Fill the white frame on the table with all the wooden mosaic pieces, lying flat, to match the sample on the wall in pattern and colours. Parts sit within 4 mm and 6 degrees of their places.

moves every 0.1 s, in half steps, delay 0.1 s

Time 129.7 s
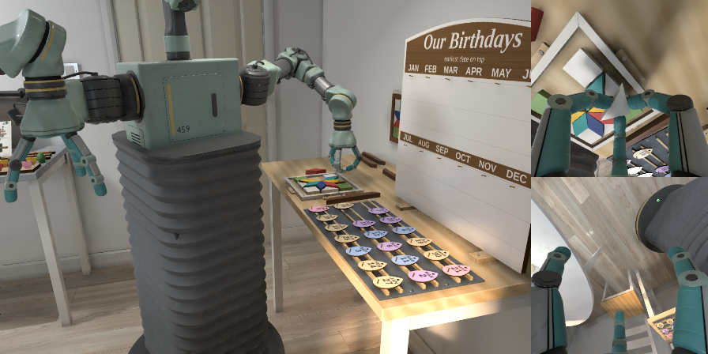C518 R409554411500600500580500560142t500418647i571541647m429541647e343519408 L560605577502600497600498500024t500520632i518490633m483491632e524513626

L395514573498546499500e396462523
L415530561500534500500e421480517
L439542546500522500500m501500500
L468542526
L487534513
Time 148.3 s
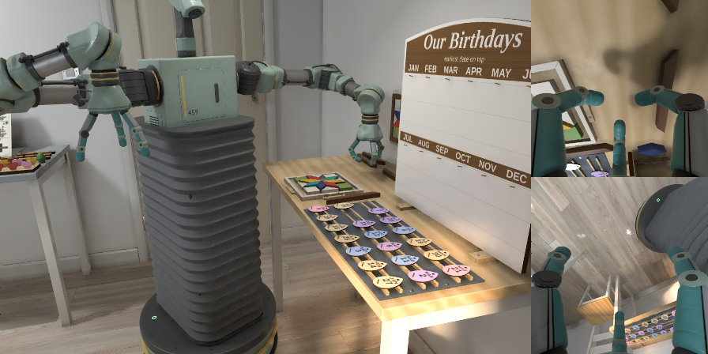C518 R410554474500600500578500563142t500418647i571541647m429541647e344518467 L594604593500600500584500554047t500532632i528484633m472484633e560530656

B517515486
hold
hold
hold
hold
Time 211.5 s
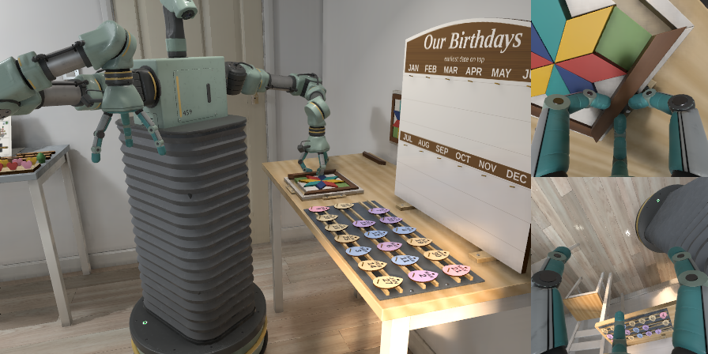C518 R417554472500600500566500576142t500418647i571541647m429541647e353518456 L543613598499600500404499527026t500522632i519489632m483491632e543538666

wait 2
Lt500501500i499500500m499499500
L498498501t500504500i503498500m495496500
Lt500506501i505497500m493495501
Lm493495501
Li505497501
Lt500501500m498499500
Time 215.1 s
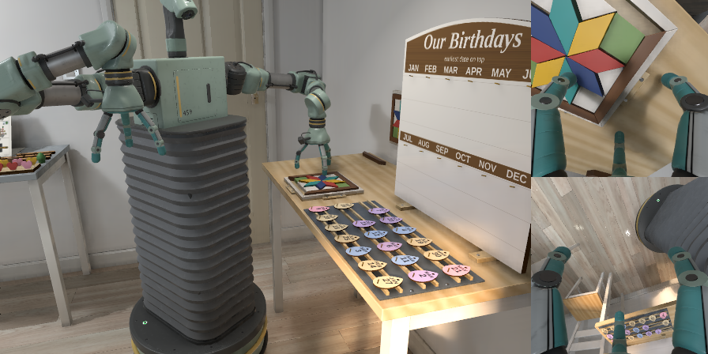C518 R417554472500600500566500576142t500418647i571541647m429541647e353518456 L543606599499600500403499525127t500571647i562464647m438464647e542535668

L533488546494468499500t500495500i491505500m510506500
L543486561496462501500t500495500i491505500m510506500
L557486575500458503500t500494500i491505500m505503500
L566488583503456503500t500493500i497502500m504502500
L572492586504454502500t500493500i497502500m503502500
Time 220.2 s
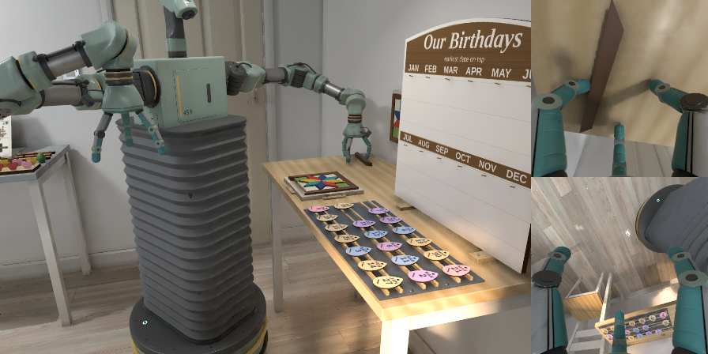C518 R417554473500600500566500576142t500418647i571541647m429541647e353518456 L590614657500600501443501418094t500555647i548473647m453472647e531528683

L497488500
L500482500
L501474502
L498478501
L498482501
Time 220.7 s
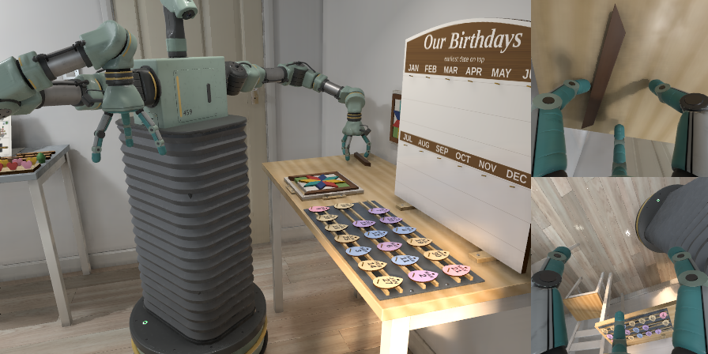C518 R417554473500600500566500576142t500418647i571541647m429541647e353518456 L590611657500600501443501418094t500555647i548473647m453472647e530527684

hold
hold
hold
L497490500
L497482500
L497476500
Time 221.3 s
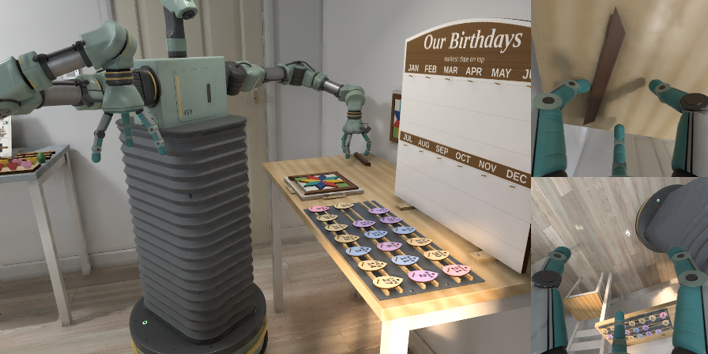C518 R417554473500600500566500576142t500418647i571541647m429541647e353518456 L590609657500600501443500418094t500555647i548473647m453472647e529526684

L498476501
hold
L499490498
hold
hold
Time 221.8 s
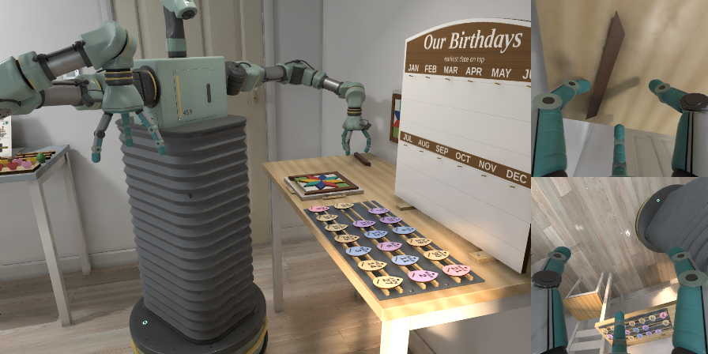C518 R417554473500600500566500576142t500418647i571541647m429541647e353518456 L590606657500600501443501418094t500555647i548473647m453472647e529525685

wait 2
Lt500504501i504498501m496498501
Lt500512502i511493502m491495502
Lt500519501i515491501m481490501
Lt500521499i515491500m481489499
Lt500513499i514492498
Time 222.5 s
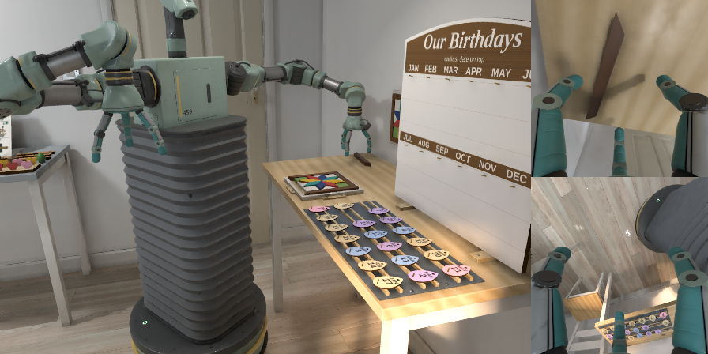C518 R417554473500600500566500576142t500418647i571541647m429541647e353518456 L590606657500600501443500418123t500570649i560466649m439465649e529525685

Lt500507499
Lt500503499m497498499
Lt500503499
L498496501t500497500i498501500m503502500
L501494507t500486500i490506500m510506500
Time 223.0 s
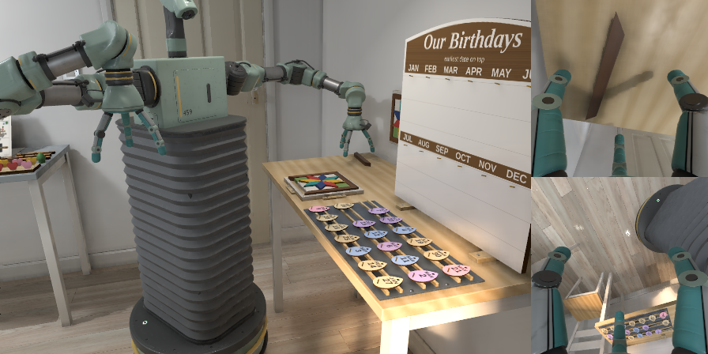C518 R417554473500600500566500576142t500418647i571541647m429541647e353518456 L590606657500600501443500418142t500582647i571459647m429459647e529525685

L503490513500496500500t500487500m510506500
L504490517499482498500t500490499i491505499m509505499
L504490520499466498500t500495499i492505499m509505499
L505492522500448500500t500496500i491505500m510506500
L506492526500434500500t500496500i490506500m511506500
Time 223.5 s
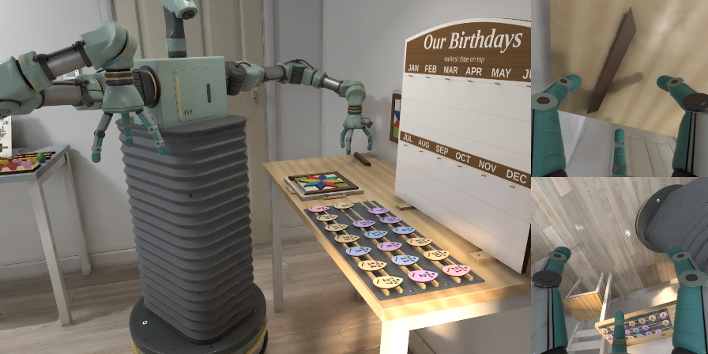C518 R417554473500600500566500576142t500418647i571541647m429541647e353518456 L591605660500600500454500411114t500566646i557467647m444468646e528524685

L509494526500424500500t500494500i490506500m511506500
L509494526500420500500t500493500i490505500m511506500
L508494525500418500500t500492500i490506500m511506499
L506494523502416499500t500492500i490506497m511506495
L507494520502416499500t500491500i490506494m510506491
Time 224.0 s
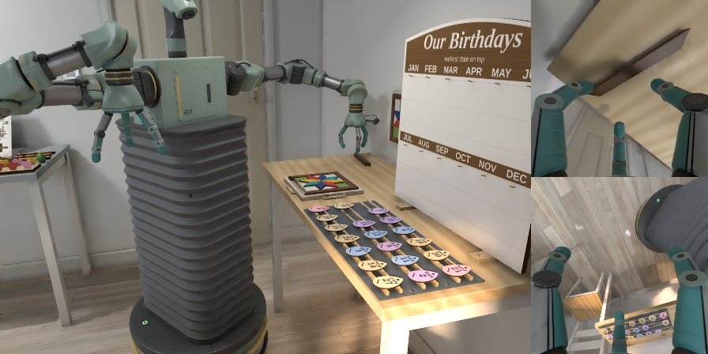C518 R417554473500600500566500576142t500418647i571541647m429541647e353518456 L593604665500600500509500400085t500556647i542476647m460477646e528525685

L507496520502416499500t500491500i490506490m511507488
L507496518499416498500t500490498i489506488m504503494
L506496516499416498500t500488492i496502494m503502494
L506496513500416500500t500488489i496502495m502501497
L506496510500416500500t500488490i500499500m500500499
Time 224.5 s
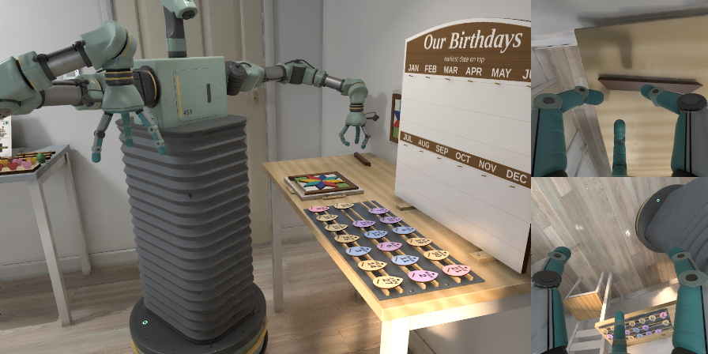C518 R417554473500600500566500576142t500418647i571541647m429541647e353518456 L595604669500600500566500425054t500540642i528484634m472484634e529525685

L505496509500416500500t500495499i496502497m503501498
L505496506500416500500t500503504i499501499m501501500
L504496505500416500500t500501500
L504496502500416500500t500498496i500501500
L504496502502416499500t500497496i498501499m502501499
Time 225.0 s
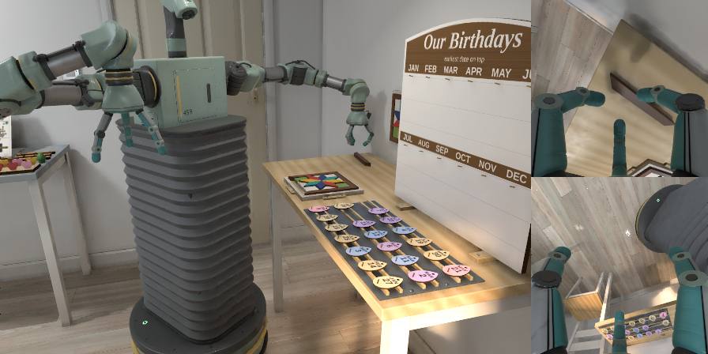C518 R417554473500600500566500576142t500418647i571541647m429541647e353518456 L596604671500600500598500479047t500535638i526485632m473485633e530526684

L503496500502416499500t500497496i500499500m500499500
L503498497500416500500t500499498i498501499m502501499
L503498495500416500500t500498498i501499501m499499501
L504500492500416500500t500499500i499501500m502501500
L503500487500418500500t500499500i501499501m499500501
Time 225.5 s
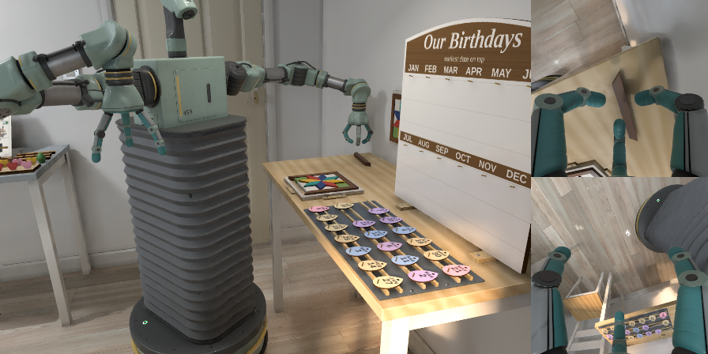C518 R417554473500600500566500576142t500418647i571541647m429541647e353518456 L597604671500600500592500540044t500531633i525485632m474485632e530526683

L501500486500418500500m499500500
L502502480499418498500
L503508466500426500500
L506516448500440500500
L506528438500462500500
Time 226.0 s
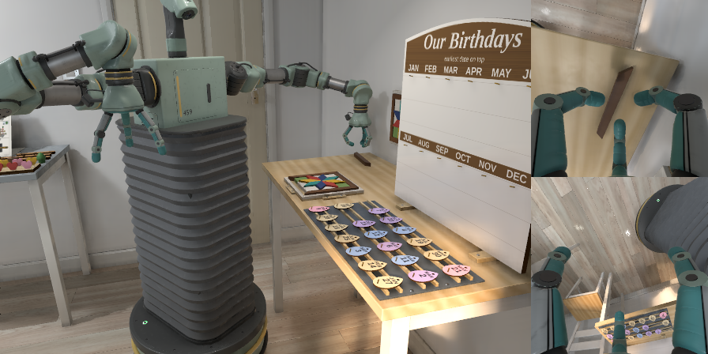C518 R417554473500600500566500576142t500418647i571541647m429541647e353518456 L599605666500600500553500584044t500530633i526485633m474485633e532528682

L504538436
L501538455e518520477
L499532474e512514483
L499518490e511502488
Le506502492
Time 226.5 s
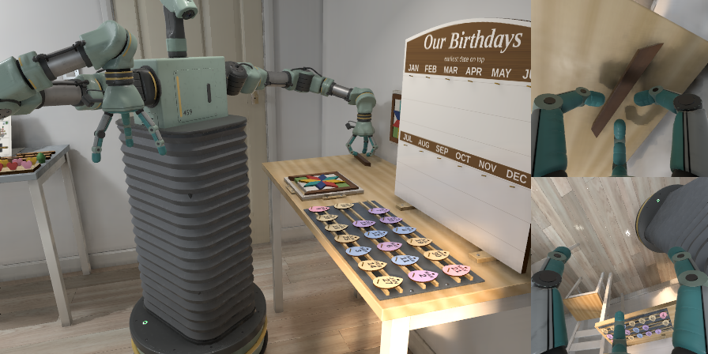C518 R417554473500600500566500576142t500418647i571541647m429541647e353518456 L600613656500600500543500590044t500530633i526485633m473485633e536533677

hold
hold
hold
L497508500502498499500
L497520500
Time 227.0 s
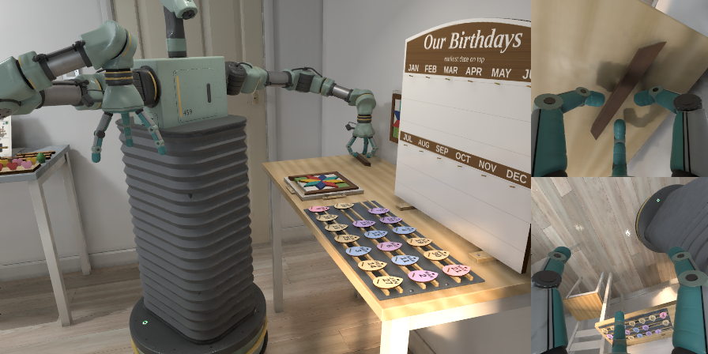C518 R417554473500600500566500576142t500418647i571541647m429541647e353518456 L600614656500600500543500590044t500530633i526485633m473485633e536533676

L497520500
hold
hold
hold
Lt500494500i496502500m504502500
Li496503500
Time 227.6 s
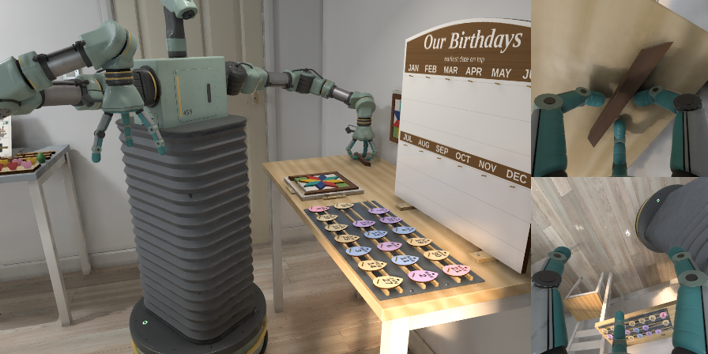C518 R417554473500600500566500576142t500418647i571541647m429541647e353518456 L600617656500600500542499591044t500530633i526485633m473485633e537534676

Lt500494500i496503500m504502500
Lt500496500i496503500m504502500
Lt500497500i496503500m504502500
Lt500497500i496503500m504502500
Lt500497500i495502500m504502500
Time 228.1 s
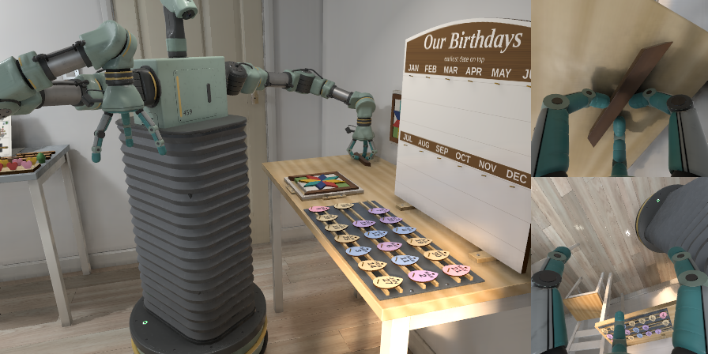C518 R417554473500600500566500576142t500418647i571541647m429541647e353518456 L600617656500600500542499591030t500522633i520489633m480488633e537534676

Lt500497500i500500499m504502500
Lt500496499i500500499m501500500
L497496500t500495499m499500500
Lt500500498i495503498m502501498
Lt500502499
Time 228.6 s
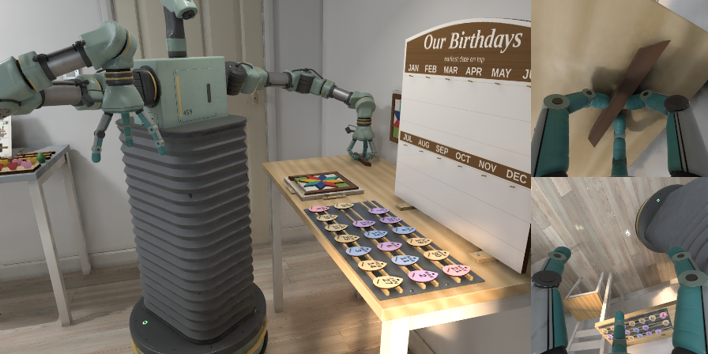C518 R417554473500600500566500576142t500418647i571541647m429541647e353518456 L600617656500600500542499591026t500518633i520488633m481490633e537534676

Lt500501499m504501498
Lm503500500
hold
hold
hold
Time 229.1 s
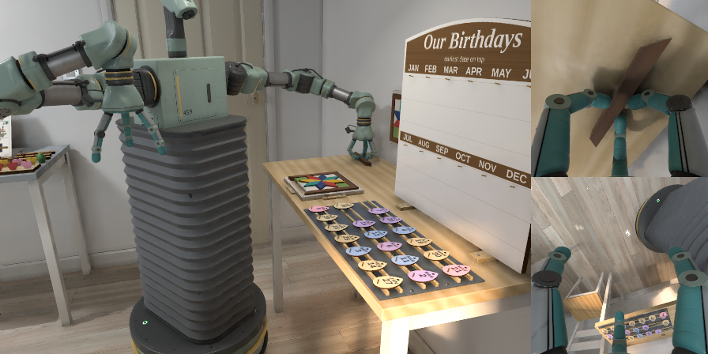C518 R417554473500600500566500576142t500418647i571541647m429541647e353518456 L600617656500600500542499591025t500520632i519490633m482491633e536534676

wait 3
L498496501
L498488501
L497478500
L491460492500504500500
L479446481500510500500
L458440459500528500500
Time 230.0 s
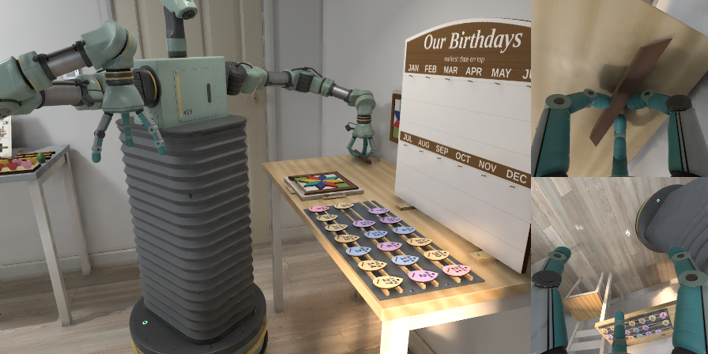C518 R417554473500600500566500576142t500418647i571541647m429541647e353518456 L599613655500600500543499590025t500520632i519490633m482491633e536532677

L438446438500548500500
L423460421500566500500
L418476414500576500500
L420488416500580500500
L422494419498580501500
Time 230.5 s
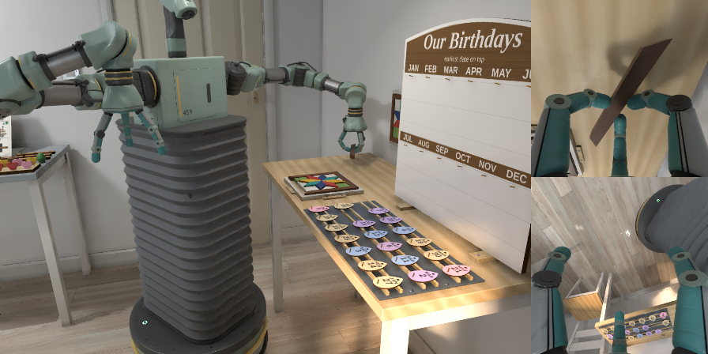C518 R417554473500600500566500576142t500418647i571541647m429541647e353518456 L586604640501600501576499565025t500520632i519490633m482491633e532527682

L423496423500580503500
L426496427500582503500
L430498428501582502500
L432498431500582500500
L434498430498580501500
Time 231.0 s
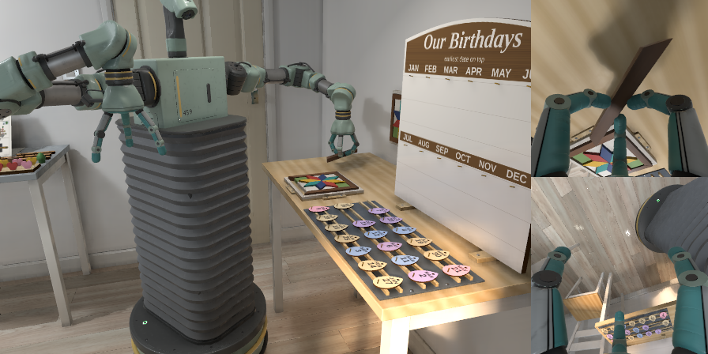C518 R417554473500600500566500576142t500418647i571541647m429541647e353518456 L571604624501600501599499510025t500520632i519490633m482491633e532528681

L434498433498580501500
L435496432498580501500
L434496433500582500500
L434496433498582501500
L434498433498580501500
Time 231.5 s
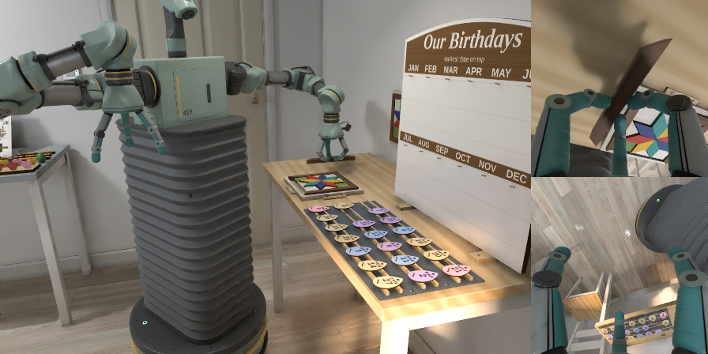C518 R417554473500600500566500576142t500418647i571541647m429541647e353518456 L557604609500600500587500451025t500520632i519490633m482491633e536532676

L434498433500580500500
L432498431500580500500e535526439
L430498428500582500500e539522428
L429498427500582500500
L425498422500582500500
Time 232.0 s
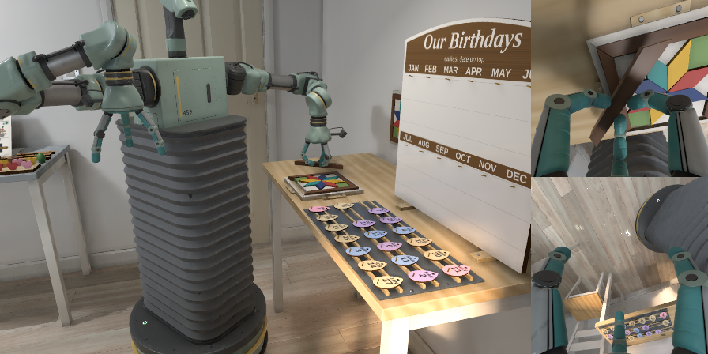C518 R417554473500600500566500576142t500418647i571541647m429541647e353518456 L542604594500600500544500410025t500520632i519490633m482491633e543537665

L422498419500580500500
L420498416498578501500
L421502418498572501500
L429510427500560500500
L441520442500546500500
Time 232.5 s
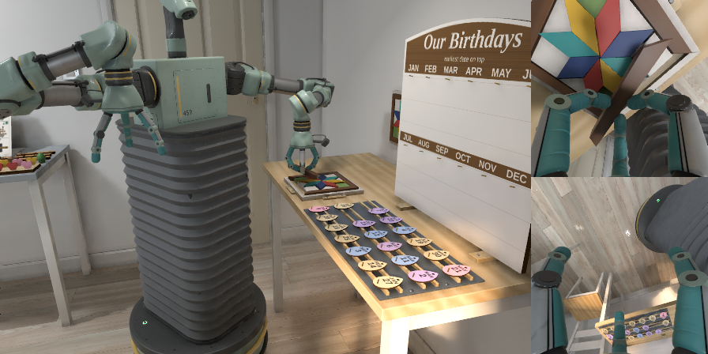C518 R417554472500600500566500576142t500418647i571541647m429541647e353518456 L526605576500600500487500401025t500520632i519490633m482491633e552542643

L462522464500528500500
L480522483
L492514496
hold
L498500501
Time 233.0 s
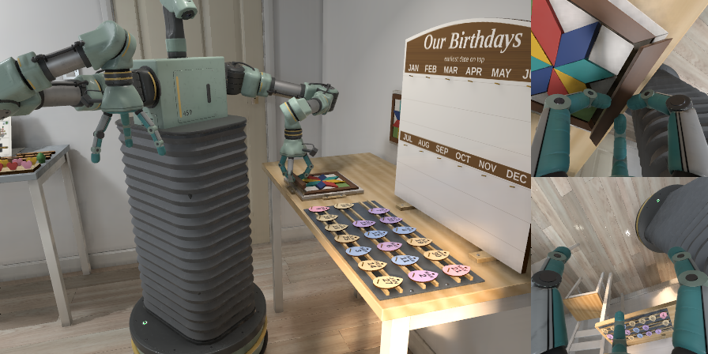C518 R416554472500600500566500576142t500418647i571541647m429541647e353519456 L520609569500600500471500404025t500520632i519490633m482491633e554547630

hold
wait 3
L503498503
hold
hold
L500498503
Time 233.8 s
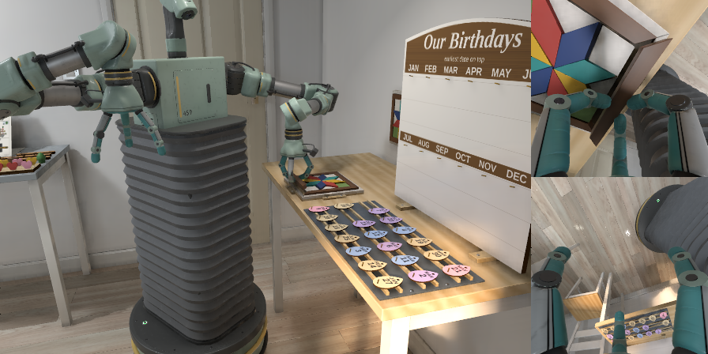C518 R416554472500600500566500576142t500418647i571541647m429541647e353519456 L520609569500600500471500404025t500520632i519490633m482491633e554547631

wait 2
L500500503500504503500
L500502503501506504500
L500506503501506504500
L500510503500504503500
L500514503
